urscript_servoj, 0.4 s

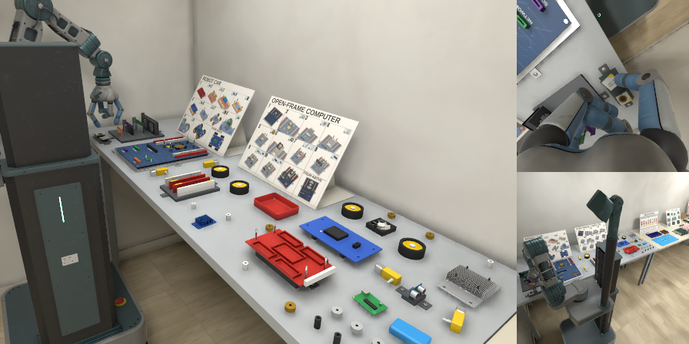R joints -12 88 15 123 0 42 -89, 300 -277 91, -1 0 -100, 98 22 0, 0, tips 0 21 129, 39 0 158, 0 -19 96, -39 0 158. Torso joints 585. Base. Camera -1368 110 558, 75 -54 -39, -57 -82 5
servoj([-0.2030, 1.5279, 0.2596, 2.1458, 0.0047, 0.7418, -1.5503])
rq_move(255)
set_thumb([0.000, 0.021, 0.129])
set_index([0.039, 0.000, 0.158])
set_middle([0.000, -0.019, 0.096])
set_ring([-0.039, 0.000, 0.158])
set_torso([0.585])
set_base([0.000, 0.000, 0.0000])

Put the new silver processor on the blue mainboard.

servoj([-0.2000, 1.5299, 0.2599, 2.1452, 0.0032, 0.7423, -1.5539])
set_thumb([0.000, 0.028, 0.121])
set_middle([0.000, -0.023, 0.099])
set_base([0.004, 0.000, 0.0258])
